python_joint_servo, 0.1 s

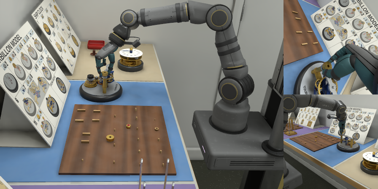R joints 46 19 34 88 16 48 -48, 544 -77 965, -1 0 -100, 91 41 -1, 11, tips 11 22 104, 13 54 106, 6 38 53. Torso joints 435. Base. Camera 509 1034 1477, -9 -88 -47, -100 6 6
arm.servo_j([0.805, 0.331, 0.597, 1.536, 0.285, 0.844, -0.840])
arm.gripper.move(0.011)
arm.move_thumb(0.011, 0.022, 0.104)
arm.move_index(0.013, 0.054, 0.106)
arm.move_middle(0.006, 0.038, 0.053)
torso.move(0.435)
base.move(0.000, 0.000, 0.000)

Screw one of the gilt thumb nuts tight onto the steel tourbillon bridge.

arm.servo_j([0.668, 0.208, 0.477, 1.663, 0.117, 0.670, -0.347])
arm.gripper.move(0.000)
arm.move_thumb(0.014, 0.036, 0.101)
arm.move_index(0.014, 0.039, 0.101)
arm.move_middle(0.005, 0.038, 0.053)
